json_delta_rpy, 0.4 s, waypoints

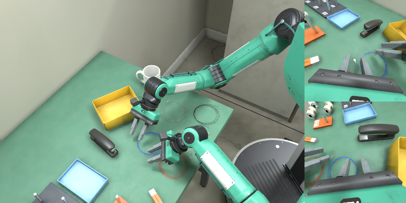R 726 -177 40, 55 40 -73, 59 -81 0, 33. L 696 -66 43, 72 -23 -65, -31 -95 0, 33. Camera 785 484 1053, -13 -62 -78, -96 27 -6

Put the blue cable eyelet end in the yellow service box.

{"right": {"position": {"x": 0.7, "y": -1.9, "z": -4.0}, "rotation": {"roll": -0.2, "pitch": 0.5, "yaw": -0.5}, "grip": 0.20}, "left": {"position": {"x": 0.2, "y": -1.8, "z": -5.0}, "rotation": {"roll": 0.2, "pitch": 0.7, "yaw": 0.0}, "grip": 0.20}}
